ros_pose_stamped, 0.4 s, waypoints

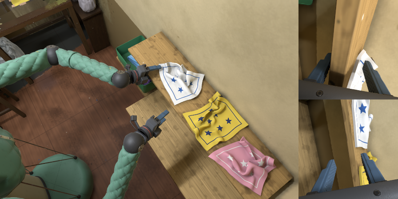R 846 -274 1123, 92 22 -31, 31 8 95, 50. L 964 -38 1109, 94 -13 -31, 30 -4 95, 60. Base. Camera 595 -554 2079, 23 37 -90, 84 -55 -2
right_pose: {position: {x: 0.8460, y: -0.2740, z: 1.1233}, orientation: {x: 0.502, y: 0.637, z: 0.459, w: 0.364}}
right_gripper: {position: 0.0501}
left_pose: {position: {x: 0.9639, y: -0.0377, z: 1.1086}, orientation: {x: 0.609, y: 0.531, z: 0.388, w: 0.443}}
left_gripper: {position: 0.0600}
base: {forward: 0.0000, left: 0.0000, turn_left: 0.000}

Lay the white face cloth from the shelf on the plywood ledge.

right_pose: {position: {x: 0.9232, y: -0.2419, z: 1.1138}, orientation: {x: 0.494, y: 0.642, z: 0.465, w: 0.358}}
left_pose: {position: {x: 0.9710, y: -0.0430, z: 1.1037}, orientation: {x: 0.633, y: 0.550, z: 0.358, w: 0.410}}
left_gripper: {position: 0.0621}
